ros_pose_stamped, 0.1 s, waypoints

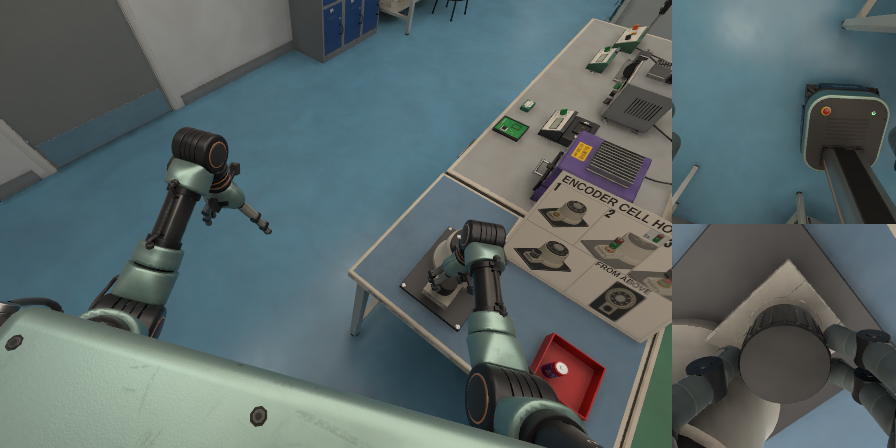R 512 -206 886, -1 0 -100, -38 92 0, 49, tips 0 -34 145, 12 32 147, -12 33 147. L 459 345 1060, 0 0 -100, 0 -100 0, 126, tips 0 75 145, 12 -74 147, -12 -74 147. Base. Camera 123 18 1664, 54 13 -83, 24 -97 0
right_pose: {position: {x: 0.5123, y: -0.2056, z: 0.8864}, orientation: {x: 0.196, y: -0.981, z: 0.001, w: 0.004}}
right_gripper: {position: 0.0491}
right_thumb: {thumb_x: 0.0000, thumb_y: -0.0338, thumb_z: 0.1455}
right_index: {index_x: 0.0115, index_y: 0.0319, index_z: 0.1466}
right_middle: {middle_x: -0.0115, middle_y: 0.0328, middle_z: 0.1467}
left_pose: {position: {x: 0.4587, y: 0.3453, z: 1.0600}, orientation: {x: 1.000, y: 0.000, z: 0.002, w: 0.002}}
left_gripper: {position: 0.1261}
left_thumb: {thumb_x: 0.0000, thumb_y: 0.0752, thumb_z: 0.1454}
left_index: {index_x: 0.0115, index_y: -0.0741, index_z: 0.1465}
left_middle: {middle_x: -0.0115, middle_y: -0.0741, middle_z: 0.1465}
base: {forward: 0.0000, left: 0.0000, turn_left: 0.000}

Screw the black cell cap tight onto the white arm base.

right_pose: {position: {x: 0.5118, y: -0.2054, z: 0.8864}, orientation: {x: -0.046, y: -0.999, z: 0.000, w: 0.004}}
right_gripper: {position: 0.0309}
right_thumb: {thumb_x: 0.0000, thumb_y: -0.0130, thumb_z: 0.1396}
right_index: {index_x: 0.0115, index_y: 0.0177, index_z: 0.1426}
right_middle: {middle_x: -0.0115, middle_y: 0.0185, middle_z: 0.1427}
left_pose: {position: {x: 0.4590, y: 0.3460, z: 1.0596}, orientation: {x: 1.000, y: 0.000, z: 0.002, w: 0.002}}
base: {forward: 0.0005, left: 0.0000, turn_left: 0.001}
